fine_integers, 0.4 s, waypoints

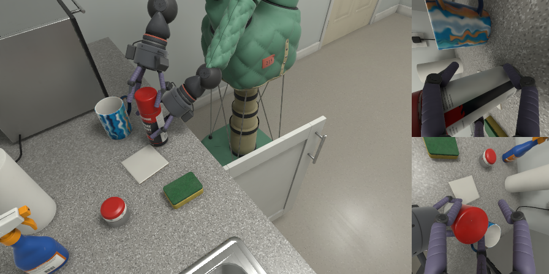R 259 -605 1100, 28 -58 -77, 32 -69 64, 75. L 233 -599 974, -22 -82 -53, -37 57 -73, 89. Camera 848 -743 1575, -58 33 -75, 55 83 -6
25895,-60531,110041,23949,5314,2056,7546,23275,-59879,97401,3235,-24378,12631,8949

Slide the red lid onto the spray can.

25764,-60511,110117,23936,5396,2069,6569,23261,-59741,97314,3293,-24453,12650,10188
